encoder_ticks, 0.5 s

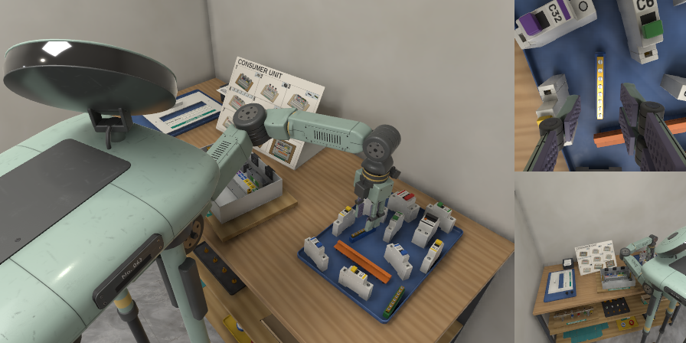R joints -3 106 80 97 73 98 -67, 565 -374 82, 0 0 -100, -49 -87 0, 40. Torso joints 570. Base. Camera -183 -508 829, 65 42 -63, 51 -86 -4
2016,3249,2961,3150,2880,3158,1283,40,570,0,0,2048

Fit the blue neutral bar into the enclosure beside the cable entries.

2013,3229,2984,3166,2901,3135,1279,18,570,0,0,2048
